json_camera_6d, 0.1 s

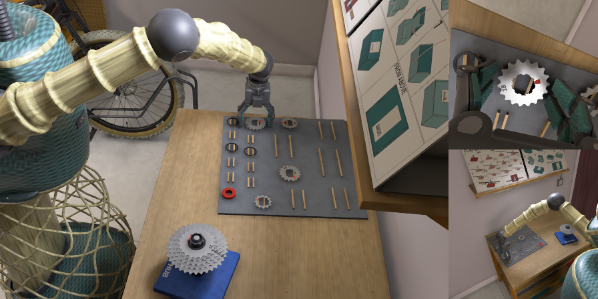R 108 -99 1620, -1 74 68, 100 2 -1, 84. Camera 1044, 1 -74 -67
{"arm": {"position": [0.108, -0.099, 1.620], "rotation": [0.023, -0.676, 0.736, 1.000, 0.022, -0.012], "gripper": 0.084}}

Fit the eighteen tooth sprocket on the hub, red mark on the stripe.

{"arm": {"position": [0.108, -0.099, 1.620], "rotation": [0.024, -0.676, 0.737, 1.000, 0.022, -0.012], "gripper": 0.066}}
